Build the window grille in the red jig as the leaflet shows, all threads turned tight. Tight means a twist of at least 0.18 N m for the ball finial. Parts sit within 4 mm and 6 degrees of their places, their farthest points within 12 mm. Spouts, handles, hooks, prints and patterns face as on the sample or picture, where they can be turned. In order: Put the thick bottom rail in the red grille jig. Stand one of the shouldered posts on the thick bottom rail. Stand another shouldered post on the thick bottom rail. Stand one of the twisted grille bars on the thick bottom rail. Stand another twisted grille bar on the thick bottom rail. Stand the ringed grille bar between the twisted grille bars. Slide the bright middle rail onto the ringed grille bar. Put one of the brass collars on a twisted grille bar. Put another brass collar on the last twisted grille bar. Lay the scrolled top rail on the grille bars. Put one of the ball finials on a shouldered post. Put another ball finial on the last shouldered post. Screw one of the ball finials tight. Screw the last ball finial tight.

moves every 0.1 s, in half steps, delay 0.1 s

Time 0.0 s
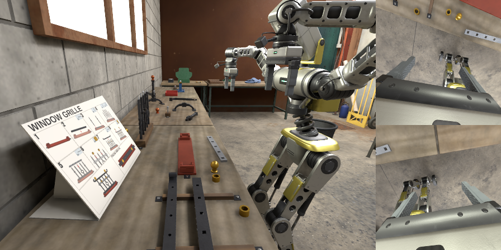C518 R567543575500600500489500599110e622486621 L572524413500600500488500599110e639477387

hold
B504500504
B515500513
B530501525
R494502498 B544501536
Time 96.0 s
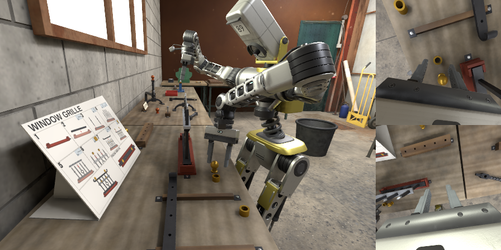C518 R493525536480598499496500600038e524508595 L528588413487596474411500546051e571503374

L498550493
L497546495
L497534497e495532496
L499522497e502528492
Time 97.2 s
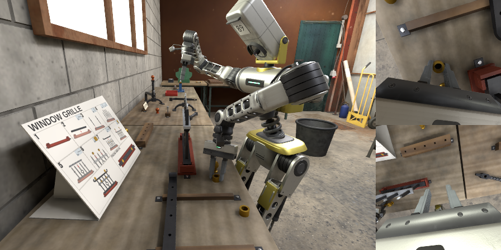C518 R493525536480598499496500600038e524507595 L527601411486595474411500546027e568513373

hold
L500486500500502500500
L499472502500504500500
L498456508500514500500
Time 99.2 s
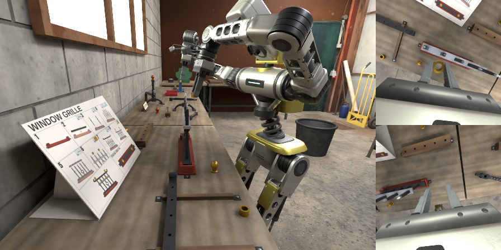C518 R493525536480598499496500600038e524508595 L505530449471596496487500599027e563482393

L464492507499520502500
L481498500500510500500
hold
L500500500
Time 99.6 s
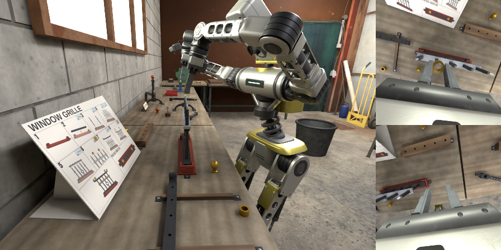C518 R493525536480598499496500600038e524508595 L500529450471596499496500600027e560484395

hold
hold
L500512500
L502524501
L502536501
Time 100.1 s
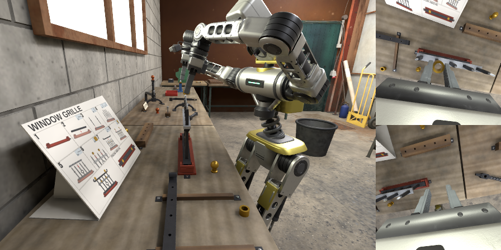C518 R493525536480598499496500600038e524508595 L500532450471596499496500600027e560485394

L502540501
L500538500
L500532500
L500528500
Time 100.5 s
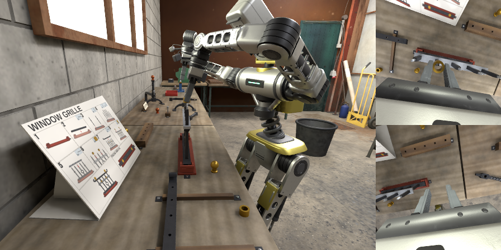C518 R493525536480598499496500600038e524508595 L500540450471596499496500600027e559488393

L502522501
L500512500
L500504500
hold
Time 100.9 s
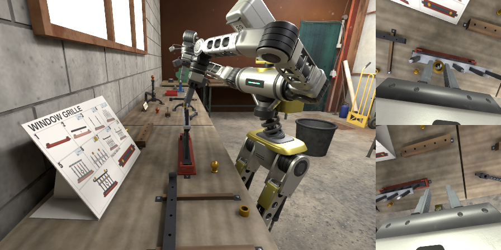C518 R493525536480598499496500600038e524508595 L500543450471596499496500600027e558489392

hold
L500508500
L500520500e500502500
L500536500e497508497
L500544500e493516496
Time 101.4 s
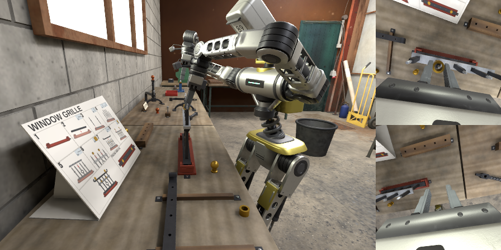C518 R493525536480598499496500600038e524508595 L500546450471596499496500600027e558489392

L500546500e493518496
L500542500e492518498
L500530500e494512498
L500522500
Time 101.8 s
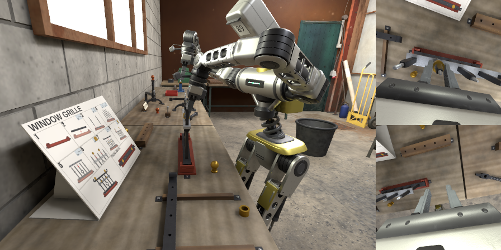C518 R493525536480598499496500600038e524508595 L500555450471596499496500600027e556493392

hold
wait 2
L500502500
L500500500500500500515
hold
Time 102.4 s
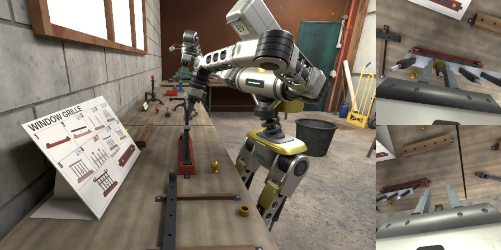C518 R493525536480598499496500600038e524508595 L500556450470595499496500600027e556494392

R500500500
hold
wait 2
L502488501
L506474502500498500500
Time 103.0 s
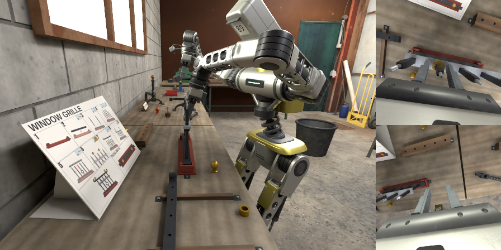C518 R493525536480598499496500600038e524508595 L500556450470595499496500600042e556493392

L516464501500492500500
L530462497500484500500
L542468486500476500500
L550480470500472500500
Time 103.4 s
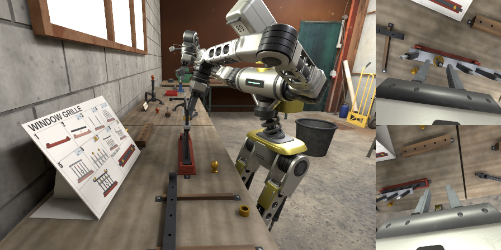C518 R493525536480598499496500600038e524508595 L504550450470595497490500599042e558490391

L556496444500470500500
L558510424500468500500e558496449
L555522415501470498500e564506445
L552530412501474498503e566518444
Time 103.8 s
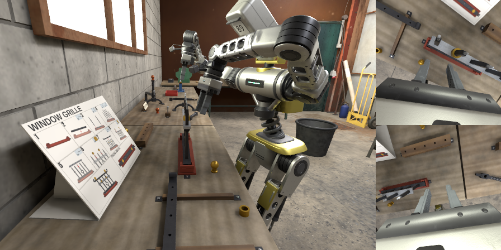C518 R493525536480598499496500600038e524508595 L516549437471595490466500594042e572488381

L546538410498476499500
L542540408498476499500
L538544409500476500500
L535546410500478500503
